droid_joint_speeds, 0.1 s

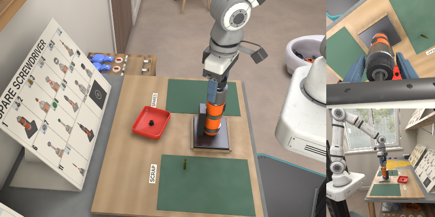R joints -45 8 123 0 49 -130, 344 280 191, 0 0 -100, 10 99 0, 59. Torso joints 450. Camera 201 911 734, 31 -65 -70, -90 -43 1

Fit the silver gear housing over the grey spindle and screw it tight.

[0.00, 0.04, -0.03, 0.00, 0.02, -2.06, 0.47, 0.000]
